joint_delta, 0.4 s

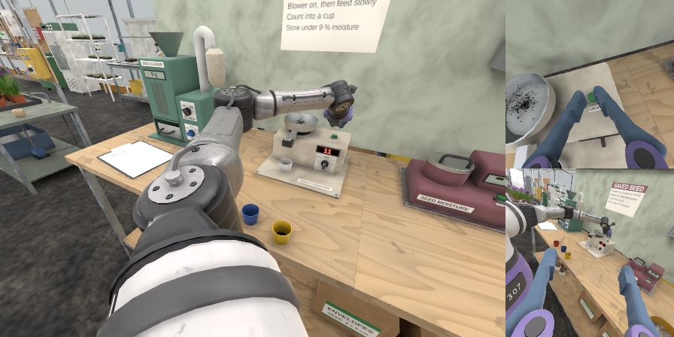R joints 44 19 -7 125 -79 81 -14, 373 -73 375, -1 99 -12, 100 1 1, 100. L joints 100 73 -101 72 54 -56 -125, 599 710 205, 55 54 -64, 70 -71 0, 14. Torso joints 261. Camera 66 85 491, 24 80 -55, 96 -29 0

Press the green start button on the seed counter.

L548585536721459349566568
